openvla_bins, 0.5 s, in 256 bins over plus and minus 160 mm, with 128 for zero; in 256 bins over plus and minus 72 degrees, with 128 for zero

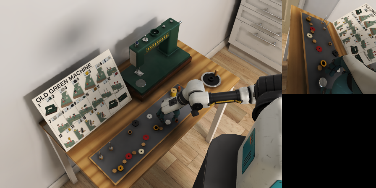R 130 120 1380, -1 61 79, -100 7 -6, 35, tips 15 22 125, 24 72 126, 6 72 125, -10 40 66, -21 39 59. Base. Camera 1222, 0 -61 -80

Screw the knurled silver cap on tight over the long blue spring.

129 139 142 128 128 128 93 128 128 128 128 128 128 128 128 128 128 128 128 128 128 128 128 128 128
